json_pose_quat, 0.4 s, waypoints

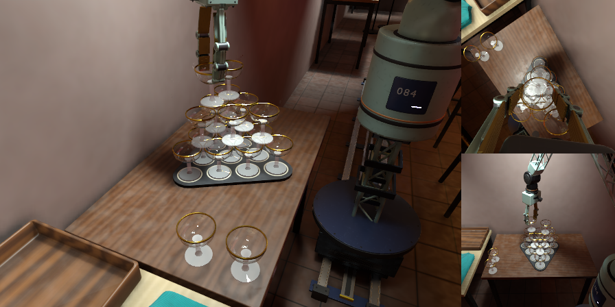R 519 -545 348, 5 -4 -100, -64 -76 0, 86. Base. Camera 1268 -163 647, -75 -33 -57, -40 92 0
{"arm": {"position": [0.519, -0.545, 0.348], "rotation": [0.012, 0.939, -0.343, 0.031], "gripper": 0.086}, "base": [0.000, 0.000, 0.000]}

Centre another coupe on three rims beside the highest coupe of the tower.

{"arm": {"position": [0.511, -0.545, 0.344], "rotation": [0.011, 0.939, -0.343, 0.033], "gripper": 0.076}}
